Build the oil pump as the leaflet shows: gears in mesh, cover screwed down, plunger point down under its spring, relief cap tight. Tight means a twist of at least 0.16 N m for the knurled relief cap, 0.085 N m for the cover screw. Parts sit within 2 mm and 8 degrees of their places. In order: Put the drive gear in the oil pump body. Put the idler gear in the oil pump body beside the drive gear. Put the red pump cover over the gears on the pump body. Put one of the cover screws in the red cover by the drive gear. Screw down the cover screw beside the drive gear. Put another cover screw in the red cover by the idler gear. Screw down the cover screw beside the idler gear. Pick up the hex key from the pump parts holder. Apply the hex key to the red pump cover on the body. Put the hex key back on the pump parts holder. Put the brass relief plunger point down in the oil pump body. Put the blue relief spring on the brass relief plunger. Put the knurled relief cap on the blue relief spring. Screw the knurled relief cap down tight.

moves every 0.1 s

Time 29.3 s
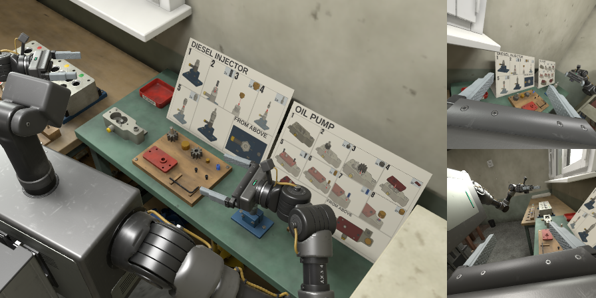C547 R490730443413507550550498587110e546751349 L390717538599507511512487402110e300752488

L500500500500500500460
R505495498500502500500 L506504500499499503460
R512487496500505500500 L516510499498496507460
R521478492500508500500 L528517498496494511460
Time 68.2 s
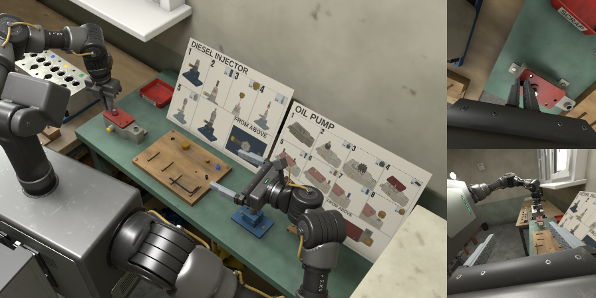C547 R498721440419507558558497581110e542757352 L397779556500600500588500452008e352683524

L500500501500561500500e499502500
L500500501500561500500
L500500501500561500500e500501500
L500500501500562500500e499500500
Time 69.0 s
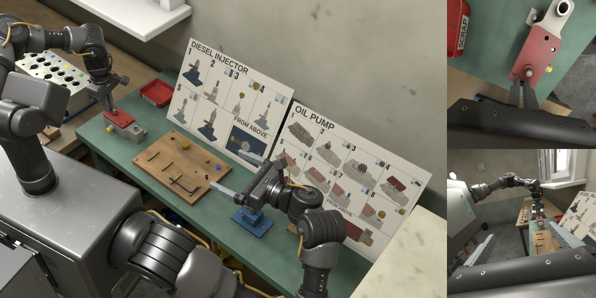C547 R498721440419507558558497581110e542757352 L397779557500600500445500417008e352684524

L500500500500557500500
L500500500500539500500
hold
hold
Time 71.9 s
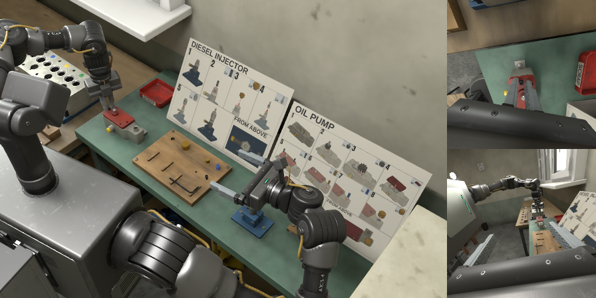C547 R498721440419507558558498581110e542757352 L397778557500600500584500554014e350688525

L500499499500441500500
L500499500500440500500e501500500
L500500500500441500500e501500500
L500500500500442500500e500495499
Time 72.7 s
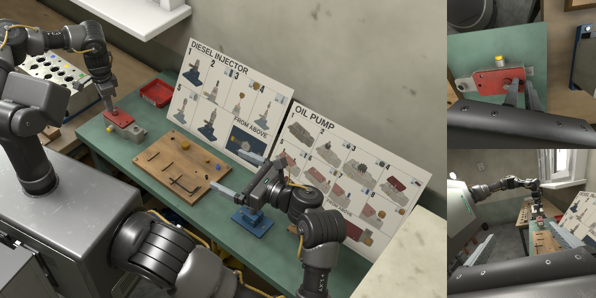C547 R498721440419507558558497581110e542757352 L398778557500600500444500583014e350688525

L500505499500465500500
L500506500500481500500e500500500
Le502497500
hold
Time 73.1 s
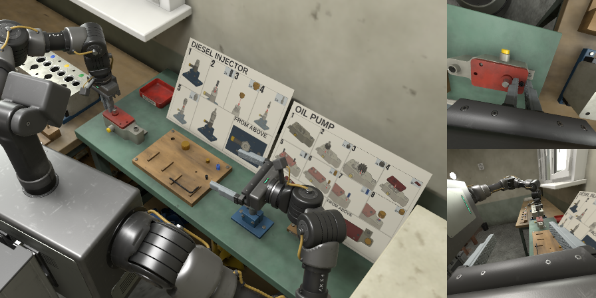C547 R498721440419507558558497581110e542757352 L398780557500600500426500567014e351688525

hold
hold
L499500500500500500486
hold
hold
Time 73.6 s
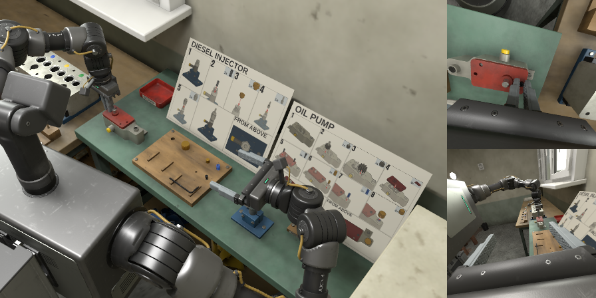C547 R498721440419507558558498581110e542757352 L398780557500600500426500567009e351688525

hold
L500500500500511500500
L500500500500532500500e503492499
L500500500500549500500
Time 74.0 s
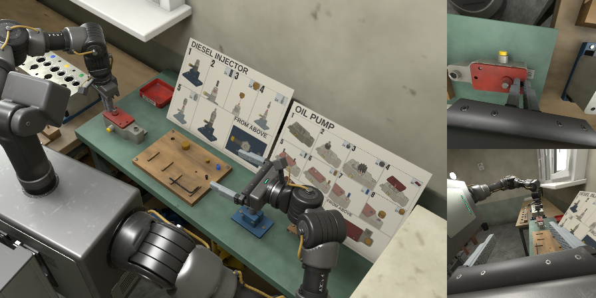C547 R498721440419507558558497581110e542757352 L398780557500600500439500579009e351687525

L500500500500556500500
L500499500500557500500
L500499500500557500500
L500499500500556500500e502499500
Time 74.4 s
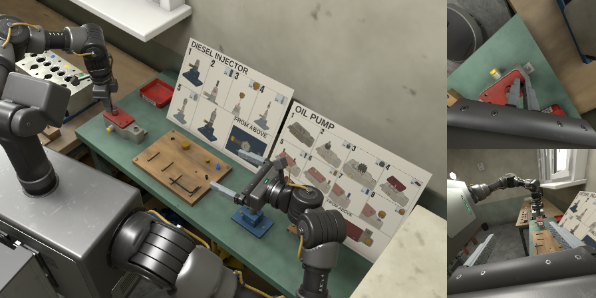C547 R498721440419507558558497581110e542757352 L398780556500600500501500600009e352684524

L500499500500556500500
L500499500500557500500e499501500
L500499500501557500500
L500499500500557500500e499501500
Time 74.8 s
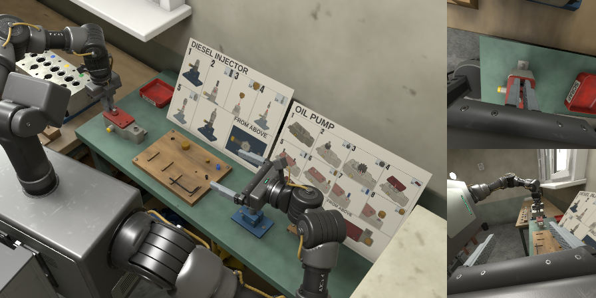C547 R498721440419507558558498581110e542757352 L398780556500600500576500565009e352684524

L500499500500557500500e499500500
L500499500500557500500e498501500
L500499500501557500500e499500500
L500499500500557500500
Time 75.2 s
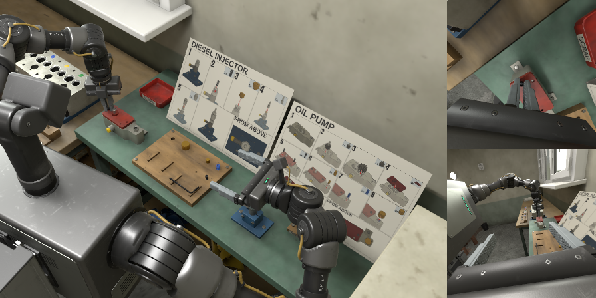C547 R498721440419507558558498581110e542757352 L398780556500600500600500493009e352684524

L500499500500557500500e500500500
L500499500500557500500
L500499500500557500500e498501500
L500499500500557500500
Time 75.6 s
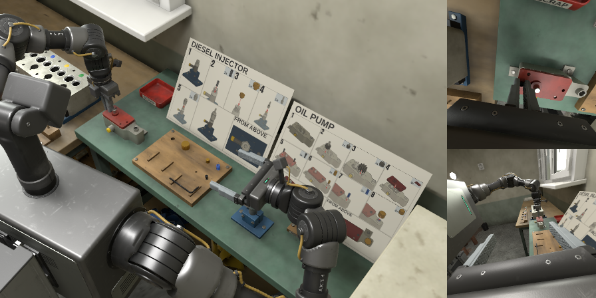C547 R498721440419507558558498581110e542757352 L397780556500600500567500425009e352684524

L500499500500557500500e497501500
L500499500500557500500
L500499500500557500500e497501500
L500499500500557500500
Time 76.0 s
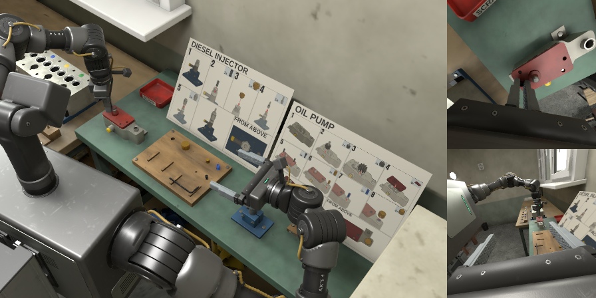C547 R498721440419507558558497581110e542757352 L397780556500600500495500400009e352684524

L500499500500556500500e497501500
L500499500500557500500
L500499500500557500500
L500499500500546500500
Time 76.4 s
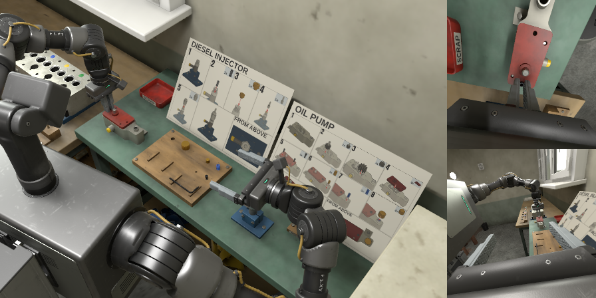C547 R498721440419507558558497581110e542757352 L397780557500600500428500431009e353683524

L500499500500525500500
L500499500500508500500
hold
hold
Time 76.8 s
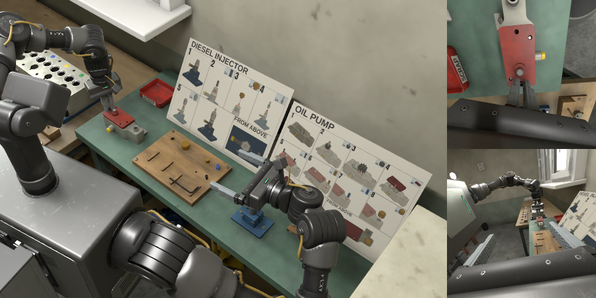C547 R498721440419507558558498581110e542757352 L398780557500600500414500449009e353682524

L500499500500500500510
L500499500500500500505
hold
hold
L500499499500499500500
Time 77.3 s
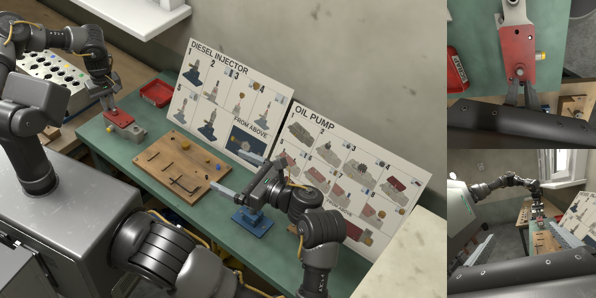C547 R498721440419507558558497581110e542757352 L398779557500600500414500449014e353681524

L500497499500494500500
L500494500500486500500
L500495500500469500500
L500498500500452500500
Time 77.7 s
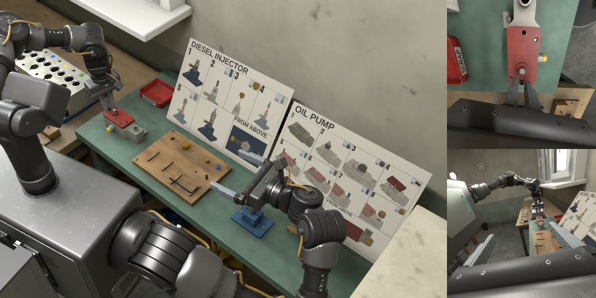C547 R498721440419507558558497581110e542757352 L398778556500600500426500433014e352682524

L499500500500443500500
L499500500500441500500
L500500500500441500500
L500500499500441500500
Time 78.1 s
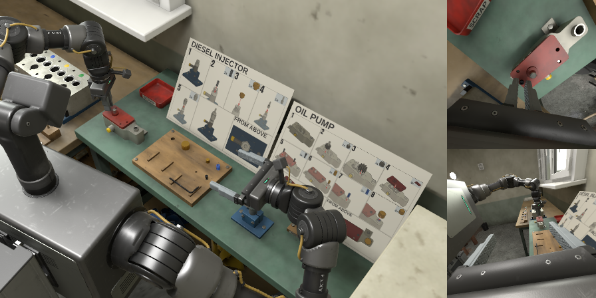C547 R498721440419507558558498581110e542757352 L398778557500600500484500401014e351686525

L500500500500441500500
L500500500500441500500e499501500
L500500500500441500500
L500500500500441500500e502497500
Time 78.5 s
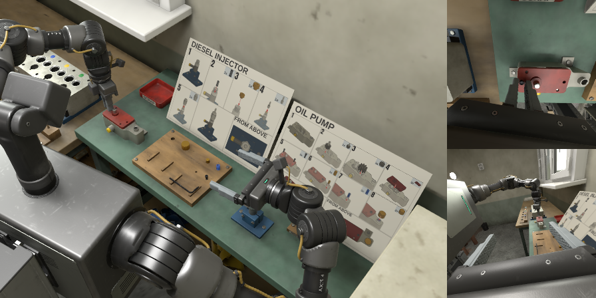C547 R498721440419507558558498581110e542757352 L398778556500600500567500426014e350688525

L500500500500441500500
L500500500500441500500e500498500
L500500499500441500500
L500500500500441500500e499495499
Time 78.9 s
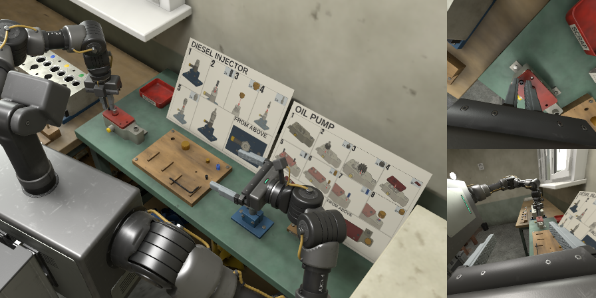C547 R498721440419507558558497581110e542756352 L398778556500600500600500497014e350688525

L500500500500440500500
L500499500500441500500e501499500
L500499500500441500500e500500500
L499500500500441500500e501498500
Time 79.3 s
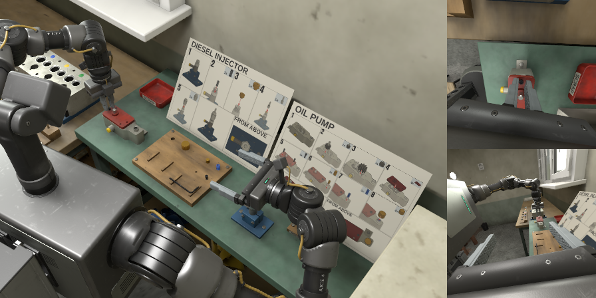C547 R498721440419507558558497581110e542756352 L398778557500600500572500569014e350688525

L500501500500440500500e500500500
L500499500500441500500e500501500
L500500500500440500500e501500500
L500500500500441500500e501500500
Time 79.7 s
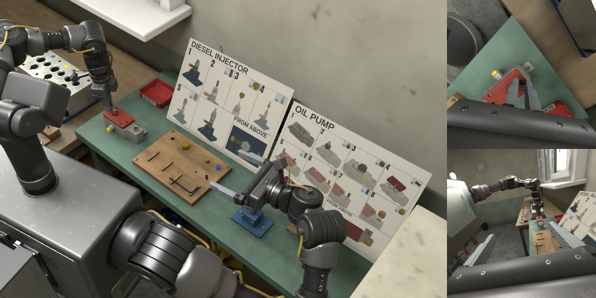C547 R498721440419507558558498581110e542757352 L398778556500600500500500600014e350688525

L500500500500441500500e501498500
L500501499500444500500
L500503500500457500500
L499506500500474500500
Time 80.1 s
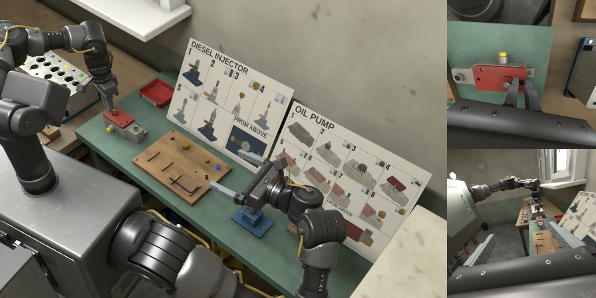C547 R498721440419507558558497581110e542757352 L398778556500600500433500575014e350689525

L500506500500488500500
hold
hold
hold
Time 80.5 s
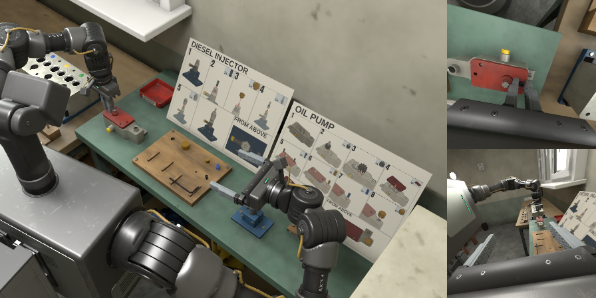C547 R498721440419507558558497581110e542757352 L398780556499600500426500567014e350691525

L500499500500500500486
hold
hold
hold
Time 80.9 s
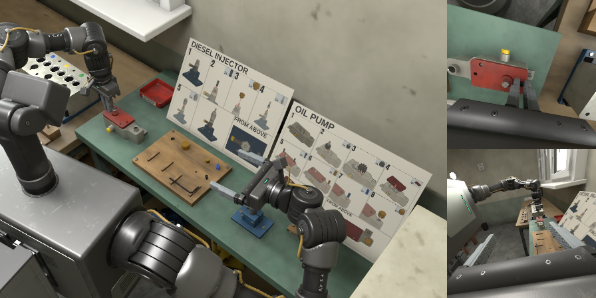C547 R498721440419507558558497581110e542757352 L398780557499600500426500567009e350691525

L500500500500512500500e499494499
L500500500500532499500
L500500500500550500500
L500500500500556500500
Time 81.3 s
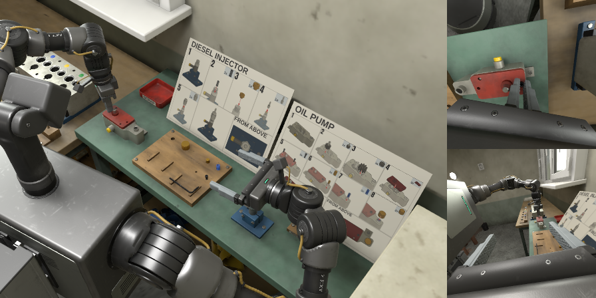C547 R498721440419507558558497581110e542757352 L398780557500600500463500593009e350688525

L500500500500557500500e504489499
L500500500500556500500
L500500500500556500500
L500499500500556500500e500495499
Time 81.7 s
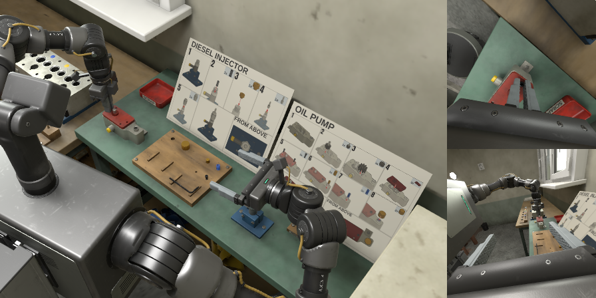C547 R498721440419507558558497581110e542757352 L398780556500600500537500593009e352685524

L500499500501557500500
L500499500501558500500e499500500
L500499500501558500500
L500499500500557500500e500504501
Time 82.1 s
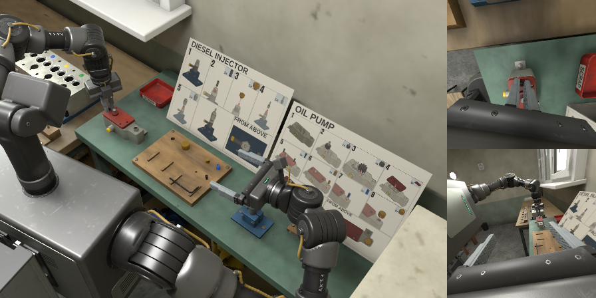C547 R498721440419507558558497581110e542757352 L398780556500600500592500540009e352684524

L500499500500557500500
L500499500500557500500e500501500
L500499500500557500500
L500499500500556500500e500501500
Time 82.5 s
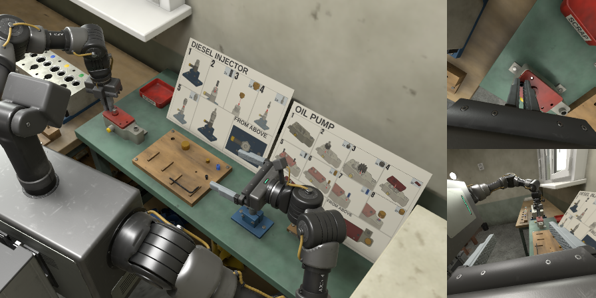C547 R498721440419507558558498581110e542757352 L398780556500600500594500465009e352684524

L500499500501557500500
L500499500501557500500e497501500
L500499500500558500500
L500499500500557500500e499501500
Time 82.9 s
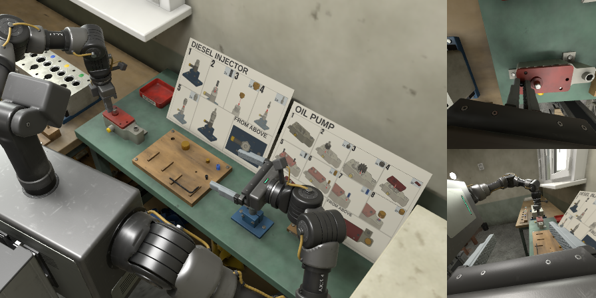C547 R498721440419507558558498581110e542757352 L397780556500600500542500409009e352684524

L500499500500557500500
L500499500500557500500e500504501
L500499500500557500500
L500499500500557500500e498501500
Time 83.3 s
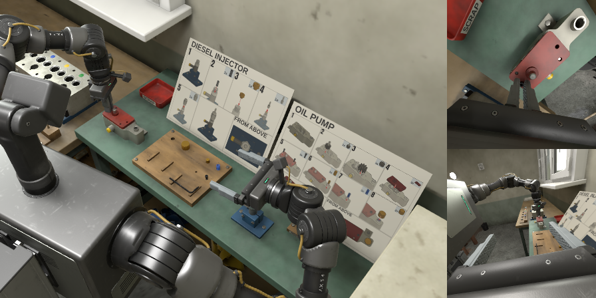C547 R498721440419507558558497581110e542757352 L397780556500600500467500406009e352684524

L500499500500557500500
L500499500500557500500
L500499500500545500500
L500499500500525500500
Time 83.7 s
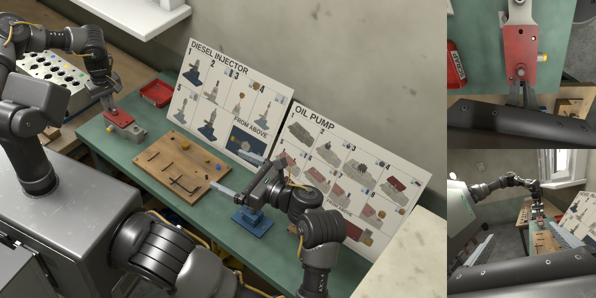C547 R498721440419507558558497581110e542757352 L398780557500600500416500447009e353682524

hold
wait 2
L500499500500500500510
L500499500500500500505
hold
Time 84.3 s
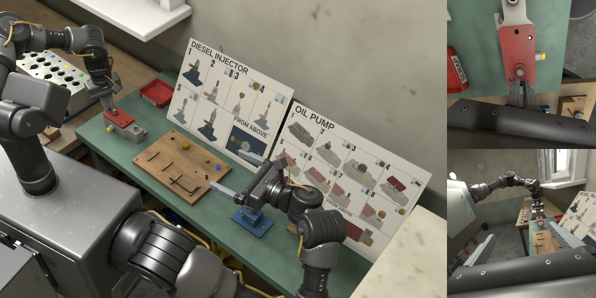C547 R498721440419507558558497581110e542757352 L398780557500600500414500449010e353682524

hold
L500498499500497500500
L500495499500491500500
L500493500500478500500
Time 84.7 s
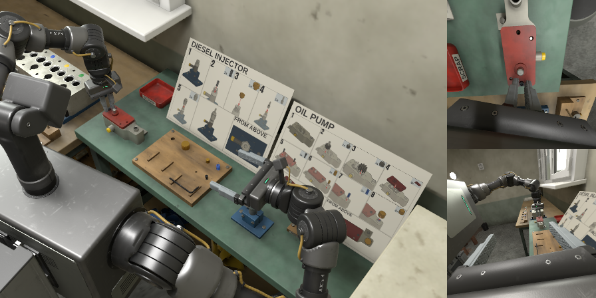C547 R498721440419507558558498581110e542757352 L398779556500600500417500445014e353681524

L500496500500460500500
L500499500500447500500
L499501500500441500500
L499500500500441500500
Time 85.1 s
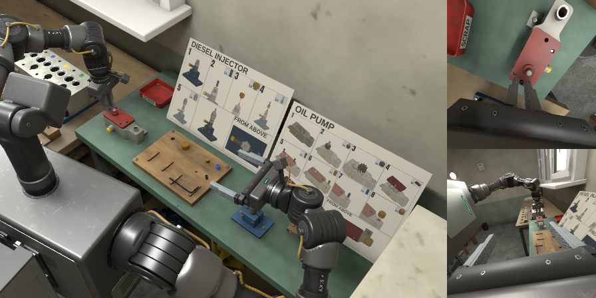C547 R498721440419507558558498581110e542757352 L398778556500600500465500406014e351684524

L500500500500441500500
L500500499500441500500
L500500500500441500500e499502500
L500500500500441500500
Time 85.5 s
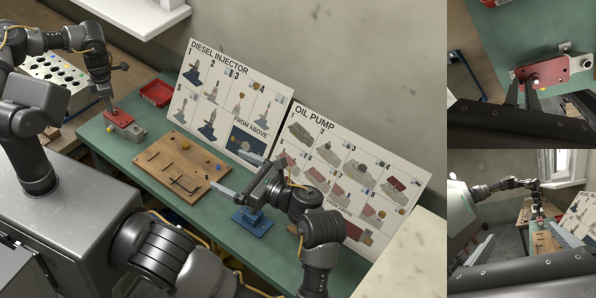C547 R498721440419507558558498581110e542757352 L397778556500600500543500410014e350688525

L500499500500441500500e501498500
L500500499500441500500
L500500500500441500500e501498500
L500501500500441500500e501500500
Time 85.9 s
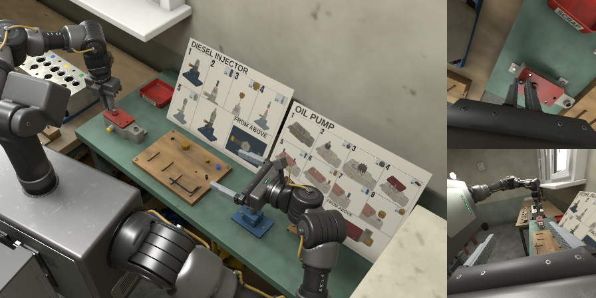C547 R498721440419507558558497581110e542757352 L398778556500600500591500458014e350688525

L500499500500441500500e502499500
L500499500500442500500e500500500
L499500500500441500500e501499500
L499500500500440500500e501499500
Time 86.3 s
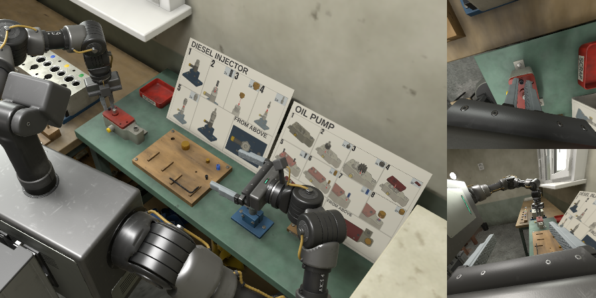C547 R498721440419507558558497581110e542757352 L398778556500600500589500545014e350688525

L500500500500441500500
L501500500500441500500e501500500
L500500500500441500500
L500499500500441500500e501498500
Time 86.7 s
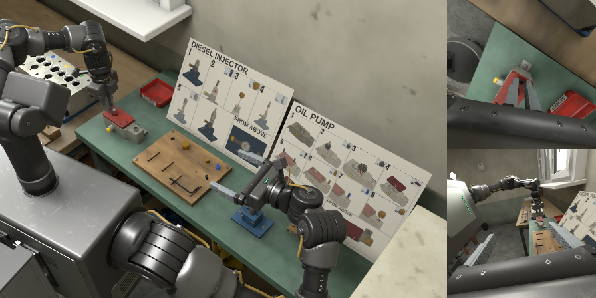C547 R498721440419507558558498581110e542757352 L398778557500600500529500596014e350688525

L499500500500441500500e500500500
L500500500500441500500e499495499
L500501499500441500500
L500501500500450500500e498502500
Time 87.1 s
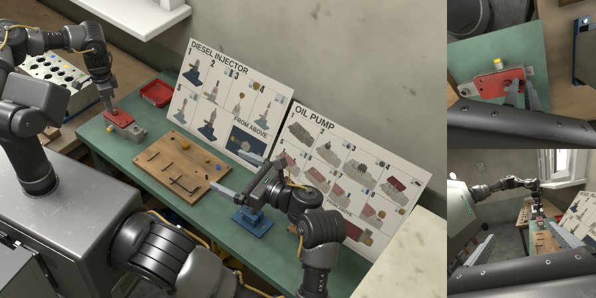C547 R498721440419507558558498581110e542757352 L398778556500600500453500588014e350688525

L500506500500465500500
L499507500500481500500
hold
L500501500
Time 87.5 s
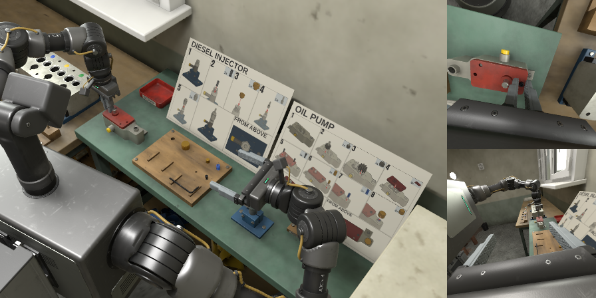C547 R498721440419507558558497581110e542757352 L397780556500600500426500567014e350690525

hold
L501500500500500500486
L500500499
hold
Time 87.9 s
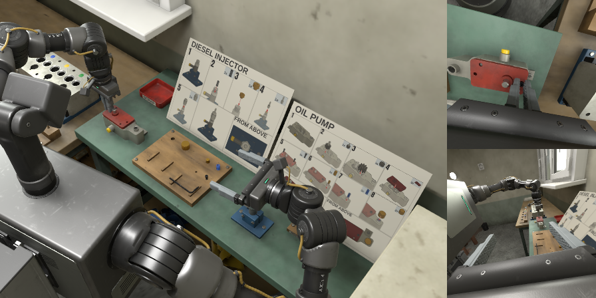C547 R498721440419507558558498581110e542757352 L398780557500600500426500567009e350690525

hold
L500500499500512500500
L500500499500532500500
L500500499500549500500
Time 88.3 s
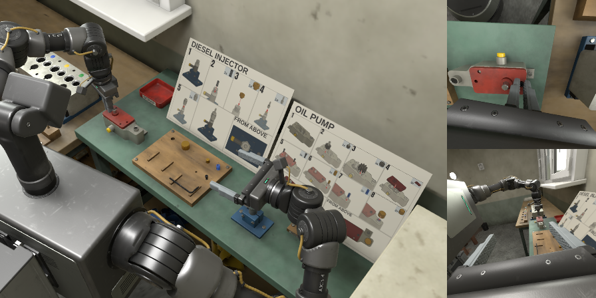C547 R498721440419507558558498581110e542757352 L398780557500600500446500584009e350690525

L500500500500556500500e503489499
L500500500500557500500
L500499500500558500500
L500499500500557500500
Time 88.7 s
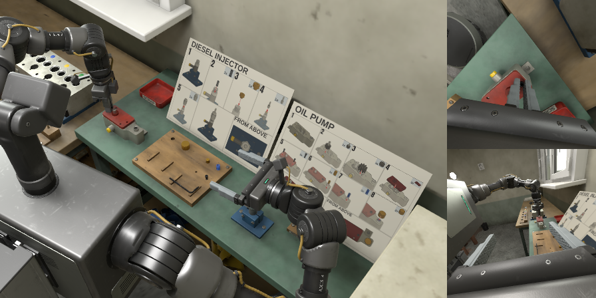C547 R498721440419507558558497581110e542757352 L398780556500600500510500599009e352686525

L500499500500557500500
L500499500500557500500e502494499
L500499500501557500500e500500500
L500499500501557500500
